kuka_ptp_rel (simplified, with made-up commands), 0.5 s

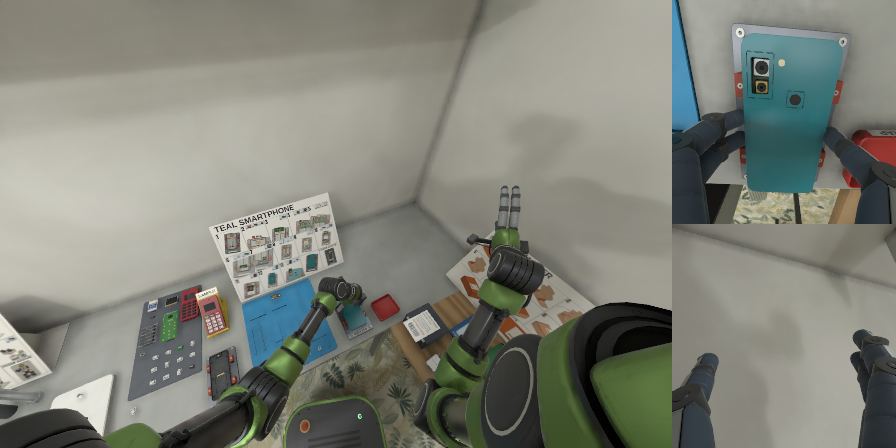R joints 41 0 138 1 -75 -19, 500 -539 1274, 87 -46 20, -3 34 94, 126, tips 0 -75 146, 12 74 147, -12 74 147. L joints -36 14 71 30 -55 131, 477 -120 795, 0 -1 -100, 28 -96 1, 72, tips 0 46 145, 12 -43 145, -12 -43 145. Torso joints 701. Base. Camera 112 -12 1707, 67 -9 -73, -13 -99 0

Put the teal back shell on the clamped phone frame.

L: PTP_REL {A1 0.00, A2 0.00, A3 -0.13, A4 0.06, A5 0.12, A6 -0.09}
L: GRIP(75.7)
L: SET_thumb({thumb_x 0.0, thumb_y 13.9, thumb_z 1.3})
L: SET_index({index_x 0.0, index_y -10.3, index_z 1.8})
L: SET_middle({middle_x 0.0, middle_y -11.1, middle_z 1.8})
